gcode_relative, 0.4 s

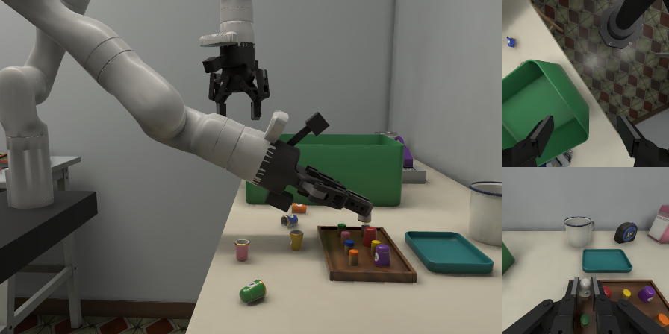R 768 -53 62, 91 0 -41, 0 -100 0, 17. L 572 264 167, 2 -8 -100, -83 55 -6, 85. Camera 654 -690 232, -6 98 -19, 100 6 0

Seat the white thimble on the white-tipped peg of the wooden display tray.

T1 G91 G1 X0.7 Y1.2 Z-5.4 A-0.3 B-2.5 C0.0 S11.3
T2 G91 G1 X0.0 Y-0.1 Z0.0
